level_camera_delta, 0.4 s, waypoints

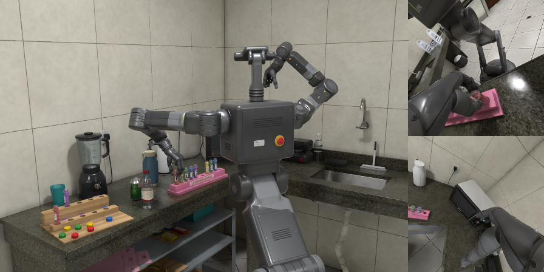R 369 143 2127, 0 100 0, -40 0 92, 96, tips 15 -12 123, 21 106 124, 4 106 125, -13 107 122, -28 104 102. L -158 574 1894, 0 100 0, -88 0 47, 13, tips 15 -33 124, 24 -62 125, 6 -59 125, -10 -42 56, -22 -42 51. Base. Camera 681, 0 19 98, 100 1 0

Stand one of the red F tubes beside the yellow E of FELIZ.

R500500500 L500505499500500500487t502488496i499508497m500505498r500500500l501501500 B500500500
